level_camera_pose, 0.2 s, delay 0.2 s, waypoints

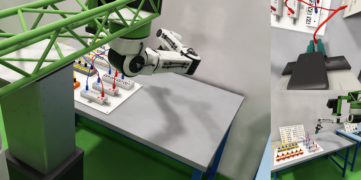R 153 808 1559, -47 88 8, 18 0 98, 15. Base. Camera 1813, 4 53 85, 100 -8 0
R538702640453588508518500598015 B500500500

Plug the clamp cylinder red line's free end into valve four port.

R519708644436576512519500598000
